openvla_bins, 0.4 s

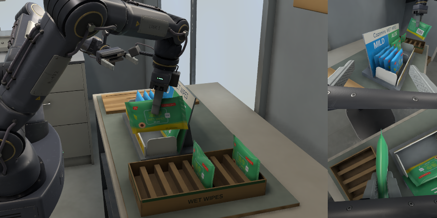R -21 -3 1032, -18 90 40, 13 -38 91, 16. L -163 -182 1516, 67 45 -60, -74 27 -62, 110. Base. Camera 611, -2 -92 -38

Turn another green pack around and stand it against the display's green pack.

126 112 175 136 215 180 31 128 128 128 128 128 128 254 128 128 128
